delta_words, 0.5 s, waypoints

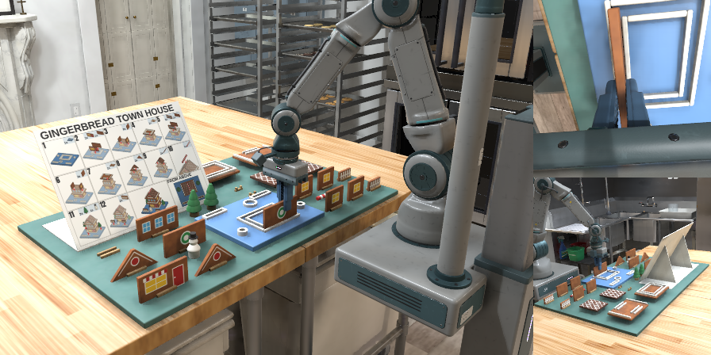R 47 569 1238, 0 100 0, -72 0 70, 8. Base. Camera 1547, 0 37 93, 100 0 0

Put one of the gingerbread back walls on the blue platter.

R right 0 tipaway 0 open 10 B500500500
